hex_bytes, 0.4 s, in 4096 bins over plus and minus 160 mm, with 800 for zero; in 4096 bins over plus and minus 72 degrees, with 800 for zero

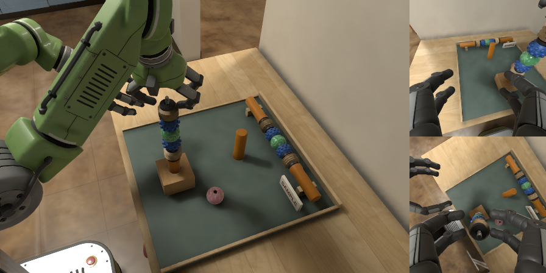R -69 446 486, 6 94 33, 99 0 -17, 39, tips 18 -28 130, 18 27 131, -18 28 130, -18 -28 131. L -164 522 590, 79 60 10, 12 0 -99, 92, tips 18 56 147, 18 -53 146, -18 -53 146, -18 52 146. Base. Camera 731, 1 76 65, 100 -1 0

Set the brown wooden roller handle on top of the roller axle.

7FB80C6DC7E183A839AFC800800800800800800800800800800800800945906BF27937F98537EA8007818048008BC7FC8008BD7FC8007457FC800800800
